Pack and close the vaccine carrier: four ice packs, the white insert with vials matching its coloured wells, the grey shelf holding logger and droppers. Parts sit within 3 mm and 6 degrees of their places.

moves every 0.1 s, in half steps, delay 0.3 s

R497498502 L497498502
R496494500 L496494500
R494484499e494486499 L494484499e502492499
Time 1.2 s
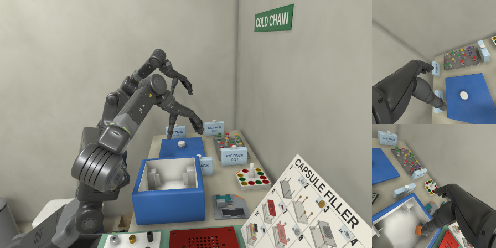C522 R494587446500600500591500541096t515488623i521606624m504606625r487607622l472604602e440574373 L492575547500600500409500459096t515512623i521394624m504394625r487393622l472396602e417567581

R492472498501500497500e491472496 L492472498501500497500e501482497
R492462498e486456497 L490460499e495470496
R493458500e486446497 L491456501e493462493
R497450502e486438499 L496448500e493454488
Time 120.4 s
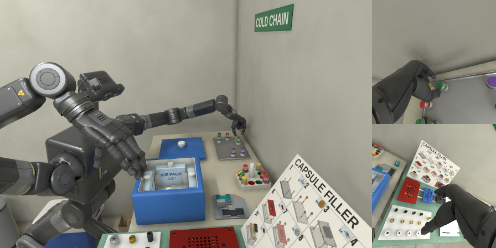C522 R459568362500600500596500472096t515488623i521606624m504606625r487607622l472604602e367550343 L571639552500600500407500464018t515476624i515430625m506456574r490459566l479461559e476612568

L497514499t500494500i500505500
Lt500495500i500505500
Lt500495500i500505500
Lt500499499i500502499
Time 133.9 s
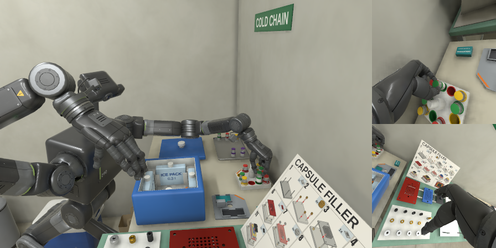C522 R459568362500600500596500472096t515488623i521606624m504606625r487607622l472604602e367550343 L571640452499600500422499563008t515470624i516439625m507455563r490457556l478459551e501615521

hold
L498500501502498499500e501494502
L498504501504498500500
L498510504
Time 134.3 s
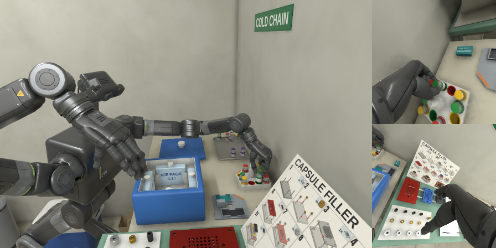C522 R459568362500600500596500472096t515488623i521606624m504606625r487607622l472604602e367550343 L571640453499600500422499563008t515470624i516439625m507455563r490457556l478459551e500615521

L498518504
L498520501
L498518501t500490498i501509498
L498512501t500497499i500503499
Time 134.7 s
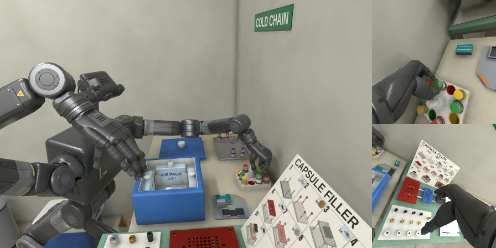C522 R459568362500600500596500472096t515488623i521606624m504606625r487607622l472604602e367550343 L571642453499600502422498562008t516470624i516439625m507455563r490457556l478459551e501614522

Lt500501500i500499500
Lt500502500
Lt500502500i500498500
Lt501502500i500498500
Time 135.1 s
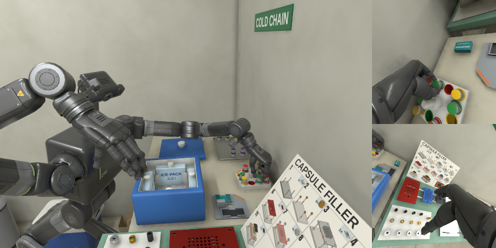C522 R459568362500600500596500472096t515488623i521606624m504606625r487607622l472604602e367550343 L571645453499600502422498562009t515471625i515438626m507455563r490457556l478459551e500617522

Lt501504500i500494500m500500502r500501501l500501501
Lt500503500r500501502l500501504
Lt500501500m500501507r500502506l500501503
Lt499500500m500502508r500501504l501501506
Lm499501507r500501507
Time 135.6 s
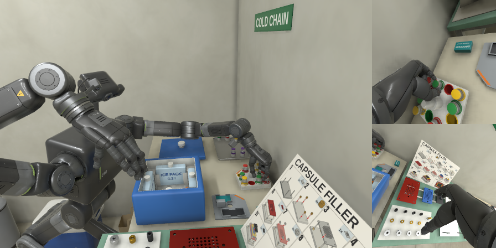C522 R459568362500600500596500472096t515488623i521606624m504606625r487607622l472604602e367550343 L571645453499600502422498562016t516475625i515434626m507455564r490458556l478459552e500617522

Lm499500502l501501504
L499478503t500501500i500499500m500500502r500501503
L499450506m500500502r500500501
L495426522r500500501
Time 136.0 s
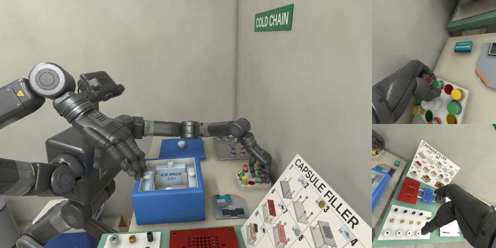C522 R459568362500600500596500472096t515488623i521606624m504606625r487607622l472604602e367550343 L571645453499600502422498562017t515475625i515431626m506457572r490459564l479461558e500617522

L492420545
L493426572500498500500
L489442589500496500500
L487460602500494500500e481486573
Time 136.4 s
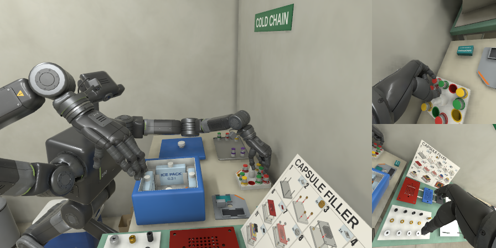C522 R459568361500600500596500472096t515488623i521606624m504606625r487607622l472604602e367550343 L570635456499600502422498562018t515476625i515430626m506457574r490460566l479461559e501613522

L487474604
L488482606498496501500
L486488607498496501500
L486494607500496500500
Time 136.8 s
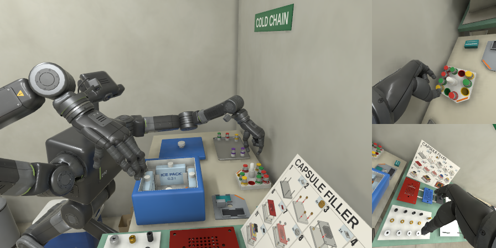C522 R459568362500600500596500472096t515488623i521606624m504606625r487607622l472604602e367550343 L568624475500600502420499560018t515476625i515430626m506457574r490460566l479461559e498608534

L487498609500496500500
L487500609500496500500
L486504607500496500500
L488506606500494500500e456494558
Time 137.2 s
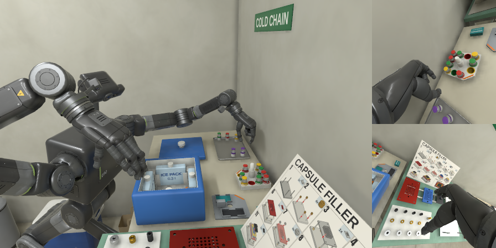C522 R459568362500600500596500472096t515488623i521606624m504606625r487607622l472604602e367550343 L566622497500600501418499558018t515476625i515430626m506457574r490460566l479461559e492609549

L487510604
L486512607500496500500
L488514606500496500500
L488516606500494500500
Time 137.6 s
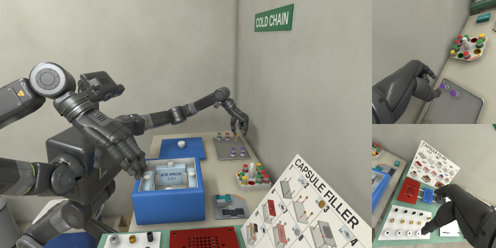C522 R459568362500600500596500472096t515488623i521606624m504606625r487607622l472604602e367550343 L564624520500600501416500555018t515476625i515430626m506457574r490460566l479461559e483609562

L487518604
L486520603500496500500
L486524600500496500500
L486528593500496500500
